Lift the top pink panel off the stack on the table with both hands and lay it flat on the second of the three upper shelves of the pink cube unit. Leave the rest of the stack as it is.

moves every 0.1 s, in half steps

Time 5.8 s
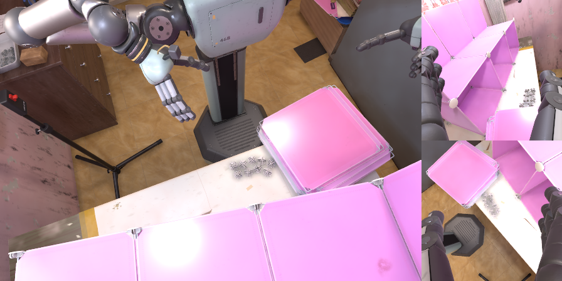C569 R479640335565573477469497405126t500425645i523574647m500574647r477574647e368623379 L602649359419507441449541575126t500576645i523426647m500426647r477426647e635683465

R498498502 L498498502
R500502502503500497500t500503500i500496500m500496500r500496500 L497504505498500500500t500496500i500504500m500504500r500504500
R503510505508498494500t500507500i500493500m500493500r500493500 L496514509494500501500t500492500i500508500m500508500r500508500
R507518506513498489500t500510500i500490500m500490500r500490500 L493524515489498502500t500490500i500510500m500510500r500510500
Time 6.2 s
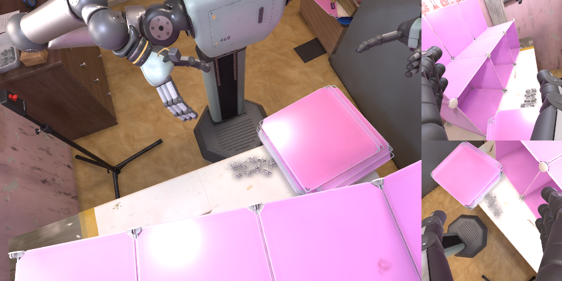C569 R479641336567571481470502405121t500429646i523568647m500568647r477568647e368626377 L602652360419505441448543574120t500570645i523432647m500432647r477432647e634685466

R509524504516498485500t500510500i500490500m500490500r500490500 L492532519485498503500t500489500i500510500m500510500r500510500
R511530505519498482500t500509499i500490499m500490499r500490499 L491540523481498502500t500491500i500510500m500510500r500510500
R513536505523498479500t500507499i500490499m500490499r500490499 L488548526479496501500t500493500i500510500m500510500r500510500
R516540504525498479500t500506500i500489500m500489500r500489500e543642411 L488554528481494502500t500494500i500511500m500511500r500511500
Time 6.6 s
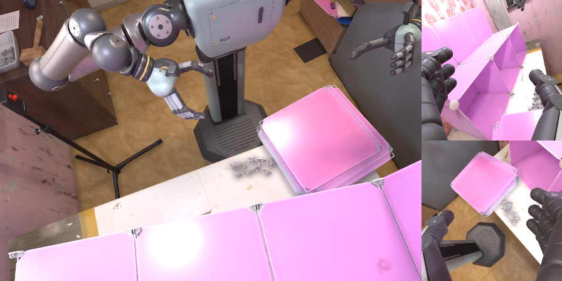C569 R483648336578562493474522406098t500440645i523555646m500555646r477555646e371649361 L600661365421495438446552565098t500560646i523445647m500445647r477445647e625697471

R518544502525498479500t500506500i500489500m500489500r500489500e549634439 L489556532481492502500t500494500i500511500m500511500r500511500
R518546504525498479500t500508500i500489500m500489500r500489500e557634458 L488558536479490501500t500493500i500511500m500511500r500511500
R517548506525498479500t500509500i500489500m500489500r500489500e561632477 L487562538480488499500t500492499i500511500m500511500r500511500
R518552504525498481500t500509500i500489500m500489500r500489500e541608511 L487566538482486500500t500491499i500512500m500512500r500512500
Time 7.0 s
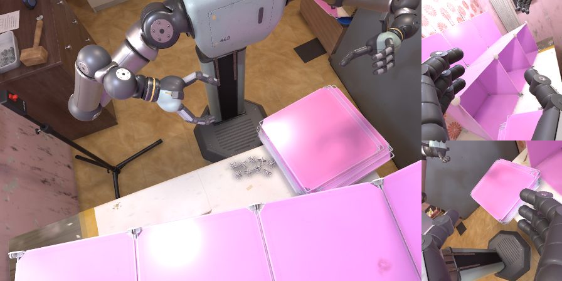C569 R487658337587549505481544412077t500447645i523542647m500542647r477542647e383679351 L598675372427485433440561552077t500553645i523458647m500458647r477458647e610706481

R518554502527500481500t500509500i500488500m500488500r500488500e513580544 L485568538482484498500t500491500i500512500m500512500r500512500
R518558500529500482500t500510500i500488500m500488500r500488500e494560564 L485570538482482496500t500490500i500512500m500512500r500512500
R521562499528500484500t500510500i500488500m500488500r500488500e489546567 L485572540484480496500t500490500i500512500m500512500r500512500
R523568499528500484500t500510500i500488500m500488500r500488500e490534563 L486576542485478495500t500490500i500512500m500512500r500512500
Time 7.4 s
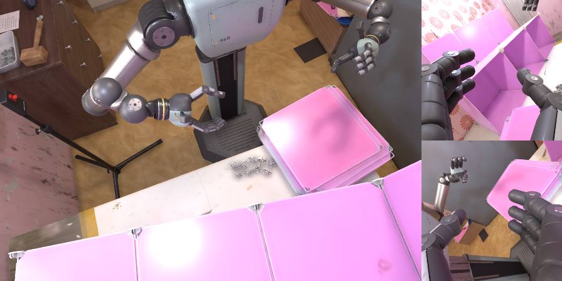C569 R492671336592535515488564424053t500458645i523528647m500528647r477528647e383693363 L595690380437478426435568535053t500542645i523472647m500472647r477472647e592709493

R527574500530500486500t500510500i500488500m500488500r500488500e502540554 L486582544487476493500t500490500i500506500m500506500r500506500
R527576498529502488500t500511500i500495500m500495500r500495500e515546542 L486582544488474491500t500489500i500506500m500506500r500506500
R529580498529502490500t500512500i500495500m500495500r500495500 L484584544490472490500t500488500
R530582503528500492500t500512500 L484582544492472488500t500488500
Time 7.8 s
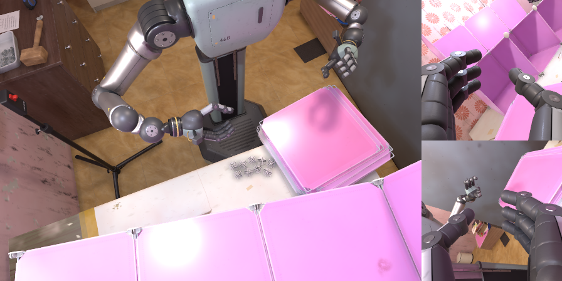C569 R498689336595523521494580440033t500469646i523520647m500520647r477520647e386703373 L591709390452475416435574515034t500530645i523479647m500479647r477479647e575705503

R532584503528500494500t500513499 L484582544495472485500t500496499i500503499m500503499r500503499
R532588505527500498500t500506498i500497499m500497499r500497499 L484582544496472483500t500486495i500509497m500509497r500509497
R533588508527500500500t500515494i500492497m500492497r500492497 L484580542498472481500t500497500i500501500m500501500r500501500
R535588510524500501500t500502500i500501500m500501500r500501500e531532507 L485578540501472480500t500498500i500500501m500500501r500500501
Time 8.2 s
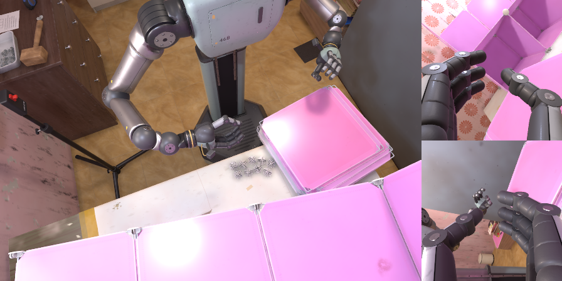C569 R505708337595515526497591458015t500482643i523514645m500514645r477514645e391710377 L588727399467478408444583500021t500522644i523483646m500483646r477483646e563700509

R532586511521498505500t500505499i500498500m500498500r500499500e532530503 L486574536502474480500t500490497i500503499m500503499r500503499
R534588514521498507500t500511497i500495499m500495499r500495499 L486572534505476479500t500499501i500498500m500498500r500498500
R533586516519498508500t500497502i500502501m500502501r500502501 L487566532507476477500
R534584520518496510500t500496502i500504501m500504501 L487564530510476476500t500504502i500496501m500496501r500496501
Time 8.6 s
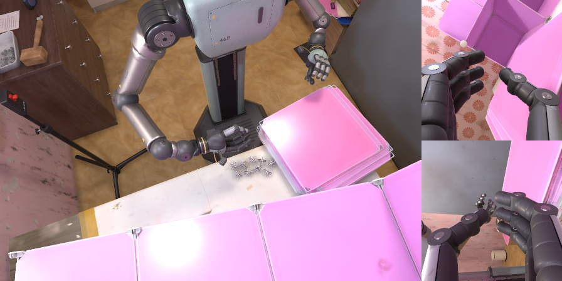C569 R513728340594515530493596473011t500485643i523514646m500514646r477514646e398716377 L585743406482486403459591494021t500520644i523482646m500482646r477482646e555696511

R534584522516496510500e519506482 L488560526510478476500
R532584524514496511500 L490554524510480476500
R531582526511494513500 L491552523512482476500
R531578527511494513500 L492546519512484474500
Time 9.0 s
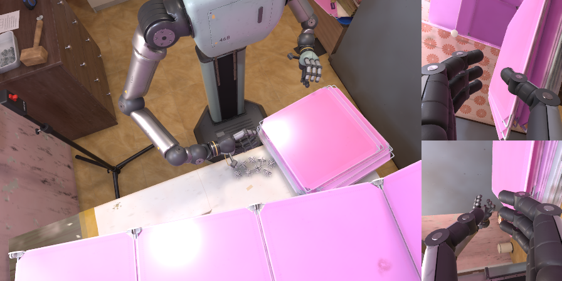C569 R520746345591519536486598483019t500481644i523518646m500518646r477517647e404718373 L583755411495496400478598497023t500521645i523481646m500481646r477481646e548694512

R528578529509494514500 L492544517512484474500
R524568528507494514500e521504478 L493536513512486476500
R519556523505494513500e512496472 L495528511511488480500
R514546518502494511500e510496476 L496520509510492484500
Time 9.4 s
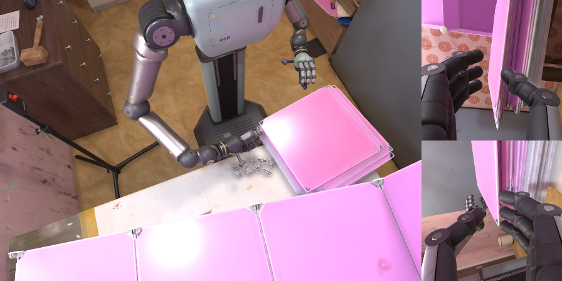C569 R525761351587526542478597488019t500481645i523518646m500518646r477517647e409720369 L582763414505504400495600504023t500521645i523480646m500480646r477480646e542693511

R511534515501496506500e508498481 L496514507507494487500
R506518510501498504500 L499508504504496493500
R501506504
hold
hold
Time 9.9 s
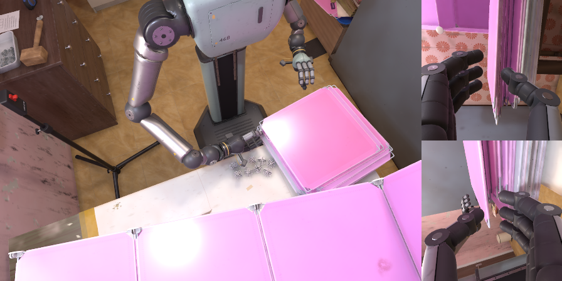C569 R526765352586527543476596488019t500481645i523518646m500518646r477517647e410720366 L581764415507507400500600507023t500521645i523480646m500480646r477480646e540692511

hold
R507500506 L500500500
R516500512 L502502498
R523498517 L502504498
R525498518t500501500i500499500m500499500r500498500 L503504497
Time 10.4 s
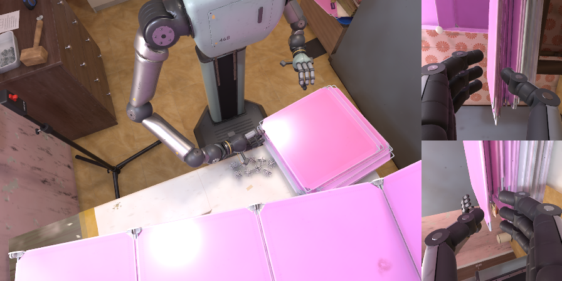C569 R529765354586527543476596488019t500481645i523518646m500518646r477517647e412721367 L582765414507507400500600507023t500521645i523480646m500480646r477480646e541693511

R521498515t500504500i500495500m500495500r500495500 L503502497
R520498513 L503502497
R516500510t500504500i500495500m500495500r500495500 L503502495
R511500507t500504500i500495500m500495500r500495500 L503502495
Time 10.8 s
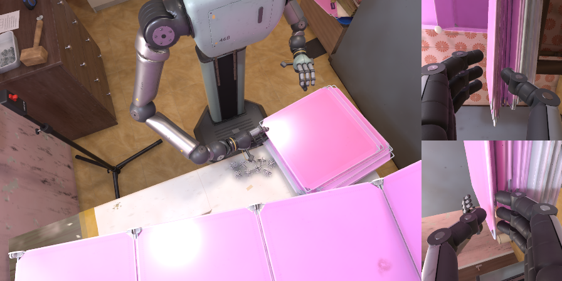C569 R534765357586527543476596488011t500484644i523513646m500513646r477513647e414722368 L582766413507507400500600507023t500521645i523480646m500480646r477480646e541694510

R505500503t500504500i500495500m500495500r500495500 L503502495
R502498502t500504500i500495500m500495500r500495500 L503502495
Rt500504500i500495500m500495500r500495500 L503500497
Rt500504501i500495500m500495500r500495500 L503500497
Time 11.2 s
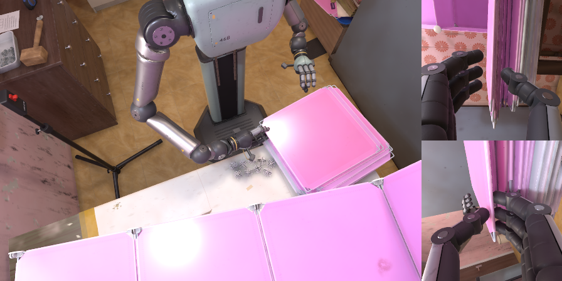C569 R534765358586528543475596488002t500488645i523508647m500508647r477507647e414723368 L583766412507507400500600507023t500521645i523480646m500480646r477480646e541695510

R493498503t500499500i500499500m500499500r500499500 L503500497
R486496507500498500500t500511495i500494497m500494497r500494497 L503500497t500499500i500501500m500501500r500501500
R477494513t500523486i500488493m500488493r500488493 Lt500495500i500504500m500504500r500504500
R469494518500498500500t500531480i500483491m500484491r500483491
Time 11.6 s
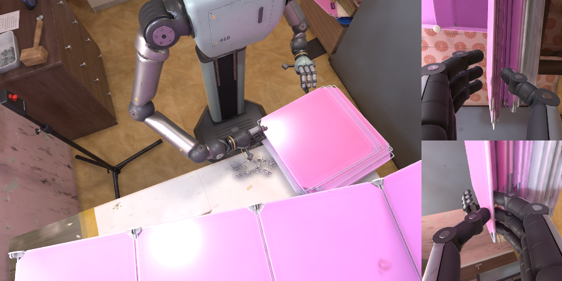C569 R532764359586528544475596487000t500491643i523506646m500506646r477505646e412722369 L584766411507507400500600507021t500520645i523481646m500481646r477481646e542695509

R465496521500496500500t500527482 Li500505500m500505500r500505500
R466498521i500483491m500483491r500483491 Lt500496500i500505500m500505500r500505500
R476498517500498500500t500525484 Lt500496500i500505500m500505500r500505500
R483500511500498500500 Lt500496500i500505500m500505500r500505500
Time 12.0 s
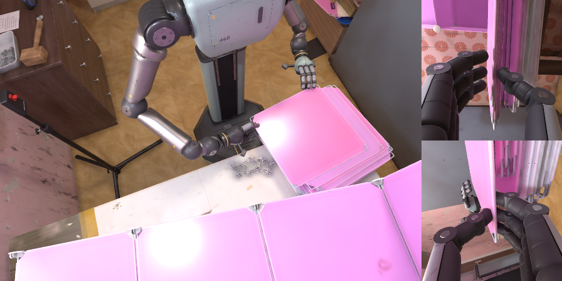C569 R525763363585528545476596487000t500494642i523506646m500506646r477505646e406719371 L584766411507507400500600507010t500515645i523487646m500487646r477487646e542695510

R493500505 Lt500496500i500505500m500505500r500505500
R498500502 Lt500496500i500505500m500505500r500505500
Lt500495500i500505500m500505500r500505500
Lt500495500i500505500m500505500r500505500
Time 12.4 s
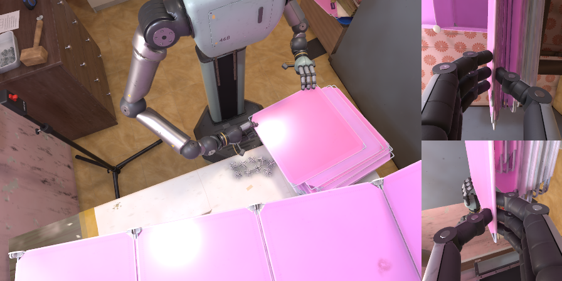C569 R524763364584528546476596487000t500494642i523506646m500506646r477505646e405719371 L584766411507507400500600507002t500512645i523492647m500492647r477493647e542695510

Lt500489495i500505498m500505498r500505498
Lt500478487i500511494m500511494r500510494
Lt500469479i500516491m500516491r500515491
Rt500524485i500482491
Lt500470480i500517492m500516492r500515493
R500492500e501494504 L500492502e502488502
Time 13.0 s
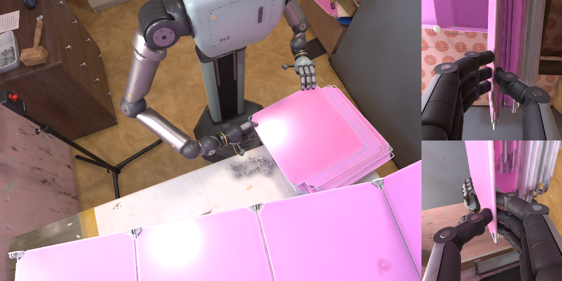C569 R524764364584528546476596487000t500493642i523506646m500506646r477505646e405719371 L584766411507506400500600506000t500509644i523494646m500495646r477495645e542696509

R500478500e501480504 L500478502e502474502
R500462500e500464502 L500462502e500462502
R500452502e498458500 L502452500e497454503
R498448502e496456499 L502450500e495452503
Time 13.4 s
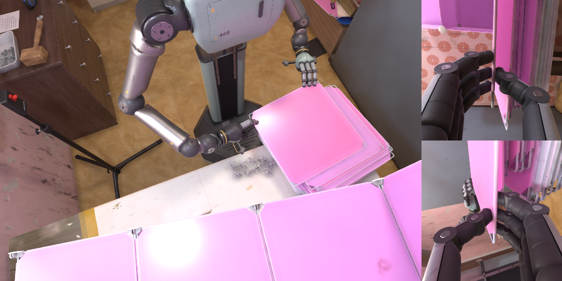C569 R524756364584528546476596487000t500493642i523507647m500506646r477503645e405712372 L584758411507506400499600506000t500509644i523494646m500495646r477496645e542688510

R498452500t500524486i500479489m500482491r500485492e498458500 L500454500e496454501
R500458500e500458500 L500458502502500498500i500518491e498458500
R500458500e500458500 L502458502e500456500
R500456500e500458500 L502458500e500458500
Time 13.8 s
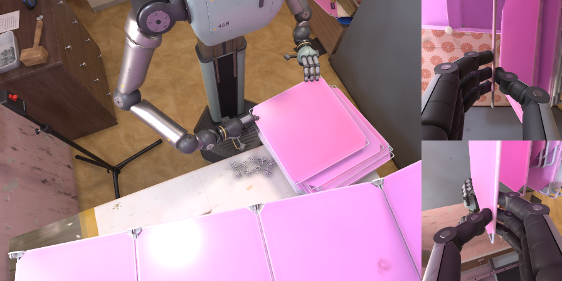C569 R524746364584528546475596487000t500493642i523507647m500505646r477503645e405703372 L584749411506507400500600507000t500509644i523493646m500495646r477496645e541678510

R500456500e498458500 L500458500e500458500
R498460502e498458500 L500460500e500460500
R498462502e500460500 L500464502e500462498
R500472502e504462499 L500472500i500519490r500513494e505468495
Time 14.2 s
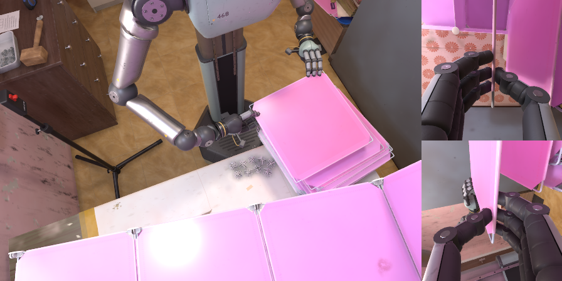C569 R524737364584528546475596487000t500493642i523507647m500505646r477503645e405694372 L584740411506507400500600507000t500509644i523493646m500495646r477496645e542669510

R500486500e504476499 L502486500e505482497
R500496500t500524486i500478488m500482490r500486493
hold
hold
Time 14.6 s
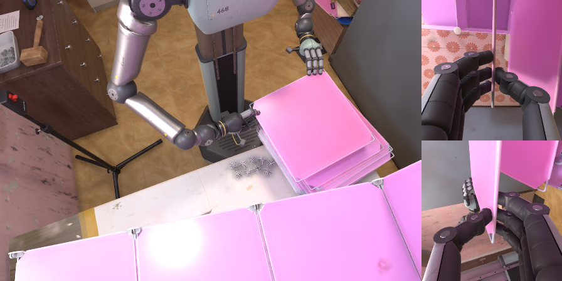C569 R524736364584528546475596487000t500493642i523507647m500505646r477503645e406691372 L584738411506507400500600507000t500509644i523493646m500495646r477496645e542667510

hold
L500498502
Le484508490
Le468520478
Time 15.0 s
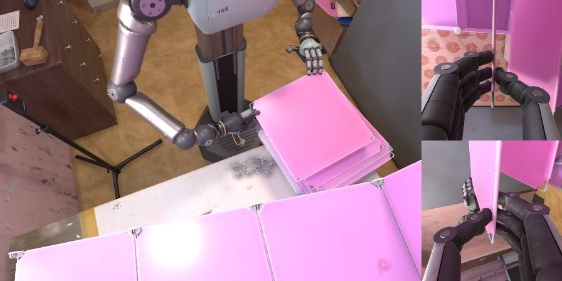C569 R524736364584528546475596487000t500493642i523507647m500505646r477503646e406691372 L584738411507507400499600507000t500509644i523493646m500495646r477496645e541668509

Le462526471
Rt500523486i500477487r500487493 Le462528467
Le464530461
L502500502e466530459
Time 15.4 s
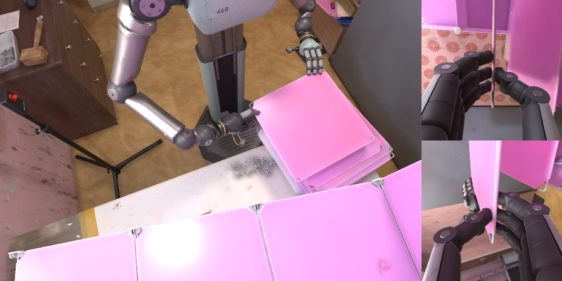C569 R524736364584528546475596487000t500493642i523507647m500505646r477503646e406691372 L584738411507507400499600507000t500509644i523493646m500495646r477496645e533674502

Le472528461
R500498500e490486481
Re480470463
Re477464456
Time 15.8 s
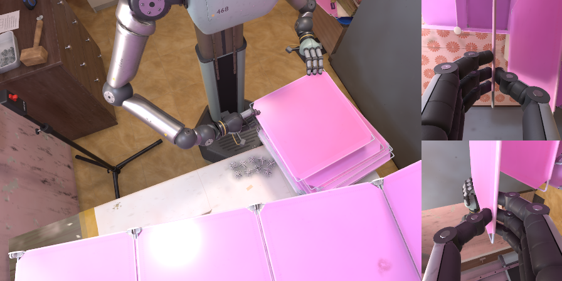C569 R524736364584528546475596487000t500493642i523507647m500505646r477503646e404688368 L584738411507507400499600507000t500509644i523493646m500495646r477496645e529677497

Re480464454
Re484464455
Re487464458
Re491464459 Lt500471481i500520489r500512494
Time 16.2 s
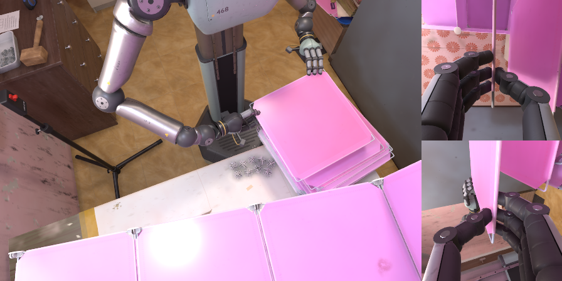C569 R524736364584528546476596487000t500493642i523507647m500505646r477503646e401681358 L584738411506507400499600507000t500509644i523493646m500495646r477496645e529678497

Re495466460
Rt500523487i500476486e497466460
Re501466461
Re502468464
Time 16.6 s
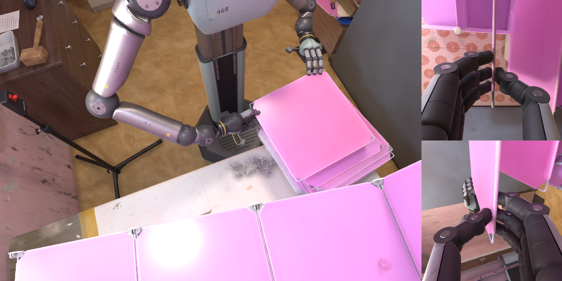C569 R524736364584528546476596487000t500493642i523507647m500505646r477503646e400674350 L584738411507507400499600507000t500509644i523493646m500495646r477496645e529678497

Re504468464
Re506470464
R498498500e510468463
Re512470466
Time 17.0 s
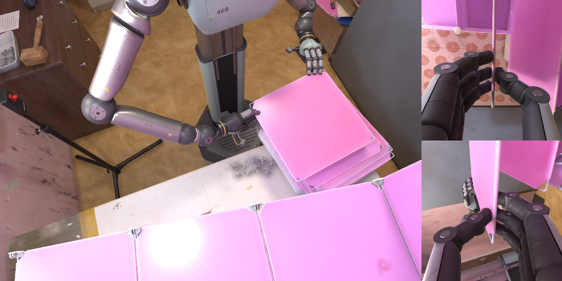C569 R524735364584528546476596487000t500493643i523507647m500505646r477503646e402667342 L584738411506507400499600507000t500509644i523493646m500495646r477496645e529678497

Re514470466
Re518472467
Re520472468
Re524470466
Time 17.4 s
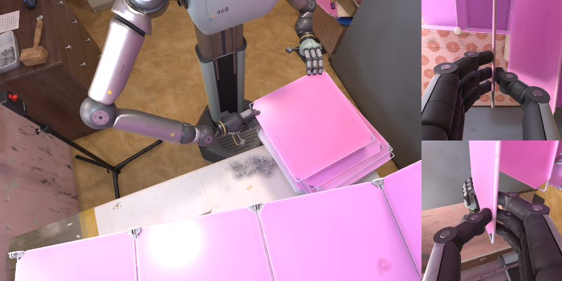C569 R524736364584528546476596487000t500493643i523507647m500505646r477503646e406661335 L584738411506507400499600507000t500509644i523493646m500495646r477496645e529678497

R494494499498502500500e514472474 L498496500500500498500
R480482498495504497500t500522488i500476485r500488494e487472493 L492486492497504497500
R466470496493508496500 L482472481495506495500e493502496
R455458492489510495500 L473462473492508492500e489500493
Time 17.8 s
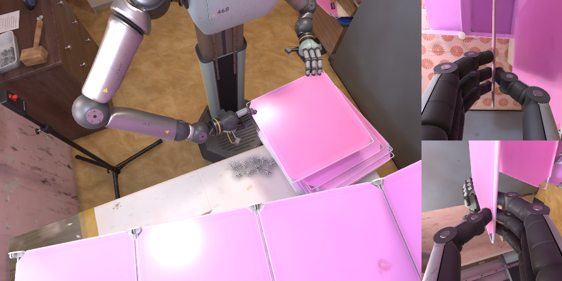C569 R519731363586528542477596485000t500493643i523507646m500505646r477503646e404655333 L581734407503504400502600504000t500509644i523493646m500495646r477496645e528677496

R443446487487512493500 L465452465489512493500e489500493
R434436483485514493500 L459444456487514493500
R429430480485514495500 L454438449487514493500
R428428475485512495500 L451434446487512493500e489490504
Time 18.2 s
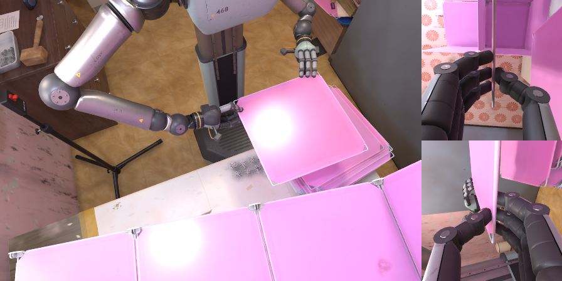C569 R505717359591528531479595478000t500493643i523507646m500505646r477503646e387643342 L571722397493494400506600494000t500509644i523493646m500495646r477496645e525677494

R425426469487512495500 L445432442489512495500e488486508
R426428465489510495500 L443434444491510496500e489482512
R427432461491508496500 L441436444493506496500i500521489r500511495e489478512
R428434455 L439438445495504497500e487476513
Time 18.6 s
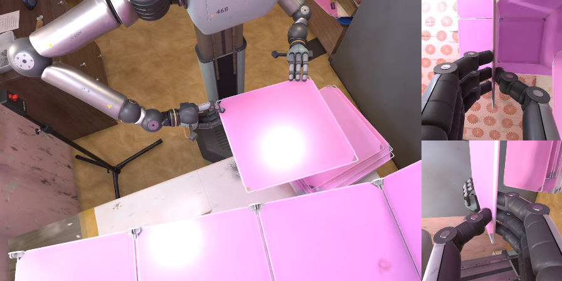C569 R489702350594527522479594473000t500493643i523507646m500505646r477503646e372629360 L557708383486488402507599486000t500509644i523493646m500495646r477496645e523674496

R430440449496502499500 L439442443498504500500e491478512
R431448441496504499500 L438448437e494486507
R434456432 L440454431e505496505
R435464426 L441462427500500498500e512512494
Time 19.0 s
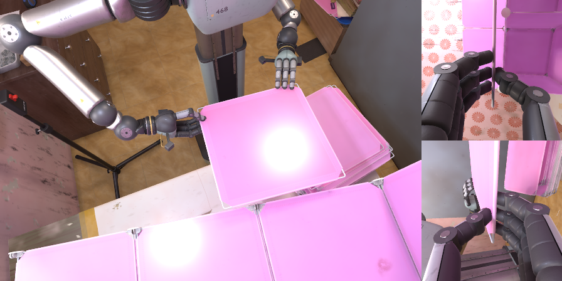C569 R474692337594527520479594472000t500493643i523507646m500505646r477503646e366623373 L543697369484487402507599485000t500509644i523493646m500495646r477496646e522671498

R436472422498502500500i500476485m500481489 L444470422500502498500e516528485
R439480418 L447476418e514540473
R439486414500502500500 L449480417e520546466
R440490411500502498500 L450484413502500498500e523552454
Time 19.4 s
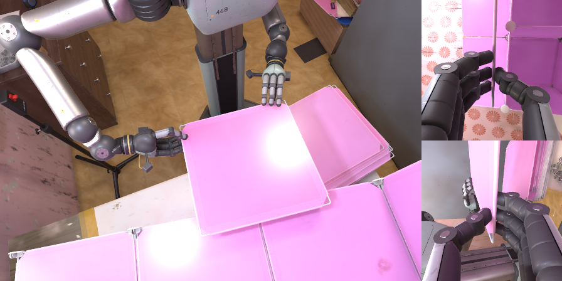C569 R461688319595526519480594473000t500493643i523507646m500505646r477503646e366623372 L530692350482487402507599485000t500509644i523494646m500495646r477496646e525680492

R441492409500502498500 L451486411e523556444
R442492411500502500500 L452486413504500499500e527558436
R442490411502502500500 L452486413504502499500e532560429
R440488413502504500500 L452484413506502499500e535560418
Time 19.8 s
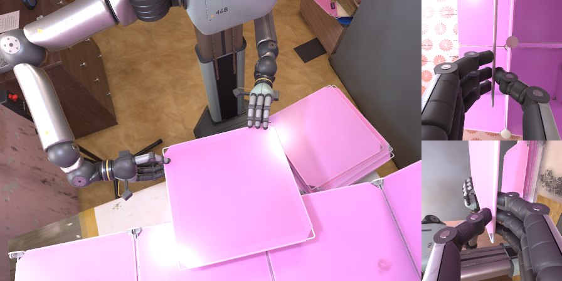C569 R448686300595525519480595476000t500493643i523507646m500505646r477503646e370624362 L518690329481489402508599487000t500509644i523494646m500495646r477496646e531692478

R441490415504504501500 L452484413508502500500e533554409
R441490415506504501500 L454482416508502500500e529546400
R441490415505504503500e547492427 L454482416508502500500e531540392
R445492418505504503500t500522488i500475484e546492434 L457488418510502502500e531532390
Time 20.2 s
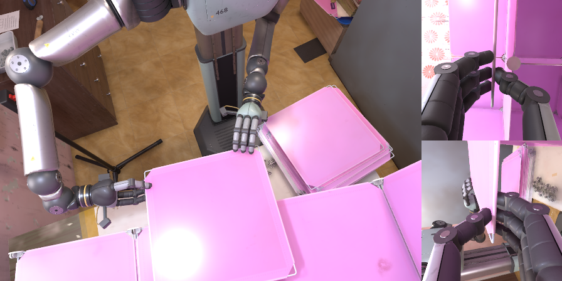C569 R436684282595524518479596481000t500493643i523507646m500505646r477503646e378625348 L506687310479494402507599493000t500509644i523494646m500495646r477496646e538703457

R449496427505504503500e545506445 L461494428510502502500e532522394
R456506443505504503500e544524451 L468500442510502500500e531514407
R465514457505504503500 L477508458508502500500e525508428
R477520474504502501500 L487516475506500501500e512502458
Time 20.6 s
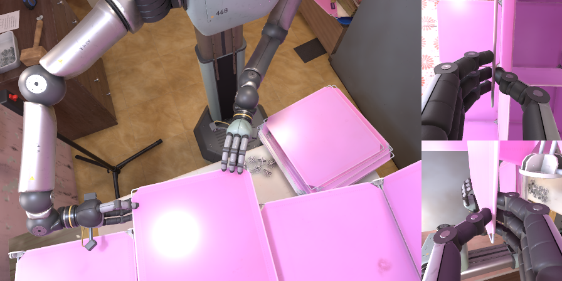C569 R428687270595525518477597487000t500493643i523507646m500505646r477503646e387628338 L499689297477500403506600499000t500509644i523494646m500495646r477496646e544706438

R486516489502502500500 L496514489506500501500
R492508498 L504506501
hold
L507498506
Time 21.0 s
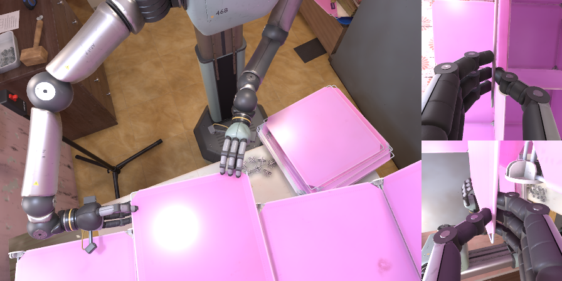C569 R428689269595524519478597488000t500493643i523507646m500505646r477503646e391631335 L498690296477502403506600501000t500509644i523494646m500495646r477496646e544706435

hold
R498498502500502502500
R496500501503502503500 L508500502504500501500e508502492
R496500501505502505500 L505502503509500504500e511502486
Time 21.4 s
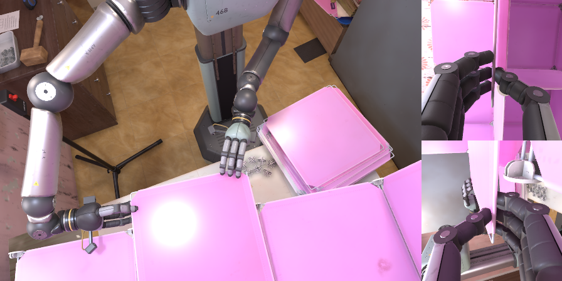C569 R428689269595525519476597491000t500493643i523507646m500505646r477503646e391631334 L498691296477504403505600503000t500509644i523494646m500495646r477496646e545706435

R496502501509502506500 L505502503511500505500
R495500503509504506500t500513494i500484491m500488494r500493497 L505500503511502505500e509500488
R495502503509504506500t500502499i500497499m500498499r500499499 L508500502511502505500
R495500503507502504500t500499500i500501500m500501500r500500499 L506502501509500504500
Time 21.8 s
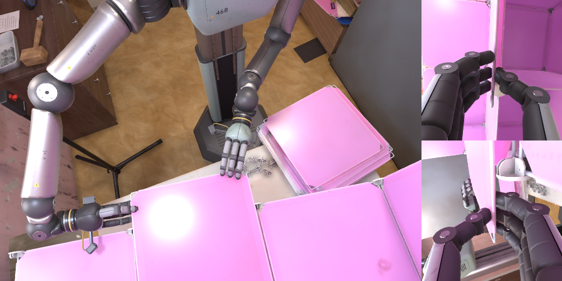C569 R427690269594527520473596498000t500491643i523507647m500506647r477505647e392630333 L498692296476510403502599510000t500509644i523495646m500495646r477495646e546706433

R498500502507502504500i500501500r500500499 L505502503507500504500
R498500502t500500499i500501499m500500499 L505502503506500501500r500514494
Rt500500499i500501500m500500499r500499499
R501498504t500497499i500505500m500503499r500501499 L504502501
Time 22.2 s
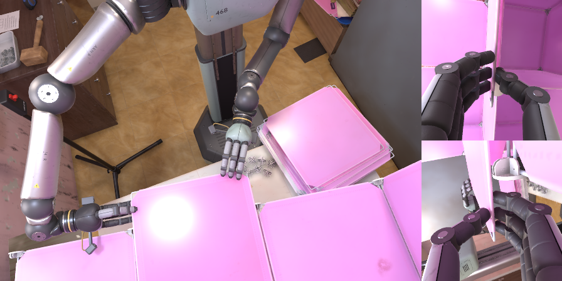C569 R427690268594527520472596501002t500489643i523509646m500508646r477507647e393630333 L498692295476512404501599513000t500509644i523495646m500495646r477495646e545706432

Rt500491500i500510500m500510499r500510499 L504502493
R499498504t500487501i500510500m500514500r500514499 L504502480e506500473
R495498503t500491501m500510500r500513499 L505500470e518498457
R487500503t500497501i500502500m500503500r500504500 L505500458500498500500e523496446
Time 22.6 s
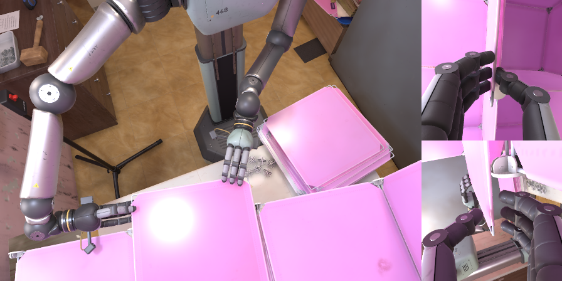C569 R425690268594528520472596501023t500479644i523518646m500520646r477520646e393631333 L499692290477513404500599513000t500509644i523495645m500495646r477494646e547706427

R480500506t500497501i500503500m500502501r500503501 L505502450e524492438
R473500510t500495501i500505500m500504501r500504501 L505502450500498500500e525490436
R468500515i500506500 L506502456e517488444
R464502523t500497500i500503500r500502500 L506502466500498500500i500518490m500515493r500515492e512490456
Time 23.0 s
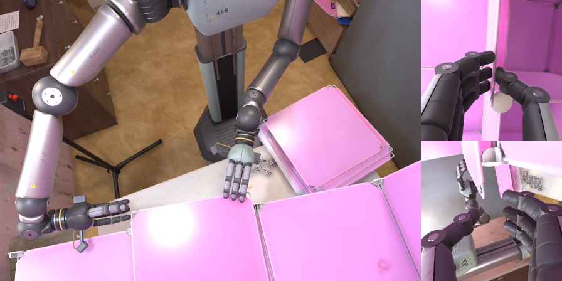C569 R419691270594528520472596501030t500475645i523523646m500523647r477523646e393633333 L500693279478512403500599512000t500509644i523495645m500495646r477494647e552704415

R464504533t500496500i500504500m500504500r500504500e481510518 L505500477
R465506537t500498500m500503500r500502500e473506527 L505500485
R472508541t500495500i500505500m500505500r500505500e479502522
R479508538t500498500i500502500m500502500r500502500
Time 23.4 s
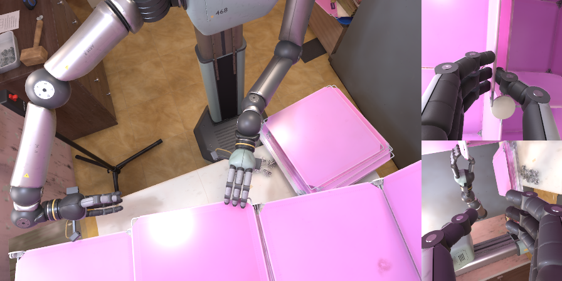C569 R411693277594528520472596501038t500472645i523527647m500527647r477527647e387633338 L501693275479511403500599512000t500509644i523495645m500495646r477494646e553703411

R486506534t500495500i500505500m500505500r500505500
R491506529t500498500i500502500m500502500r500502500
R495504523t500495500i500505500m500505500r500505500 L502498502
R498500518t500495500i500505500m500505500r500505500
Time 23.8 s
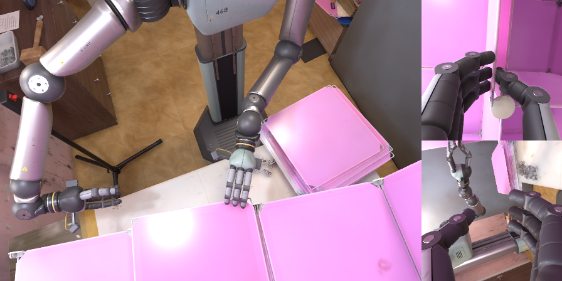C569 R409695282594528520472596501045t500468645i523531647m500531647r477531647e384631342 L501694275479512403500599512000t500509644i523495645m500495646r477494646e553703411

R500498510t500495500
hold
hold
R503496505
hold
